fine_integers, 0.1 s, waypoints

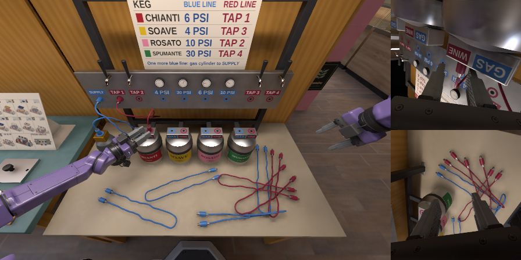R 456 -454 335, 31 11 -95, -85 -41 -32, 54. L 568 233 232, 76 -65 -3, 65 76 -3, 38. Base. Head 1 48. Camera 129 0 738, 67 1 -74, 1 -100 0
45566,-45426,33501,-24190,15377,-2997,5400,56773,23286,23209,5458,15335,-5738,3821,0,0,0,100,8380

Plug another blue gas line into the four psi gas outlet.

45742,-40238,30900,-25005,16419,-4199,3785,53169,23430,22987,5813,16218,-7054,3821,17,-3,-6,65,8356
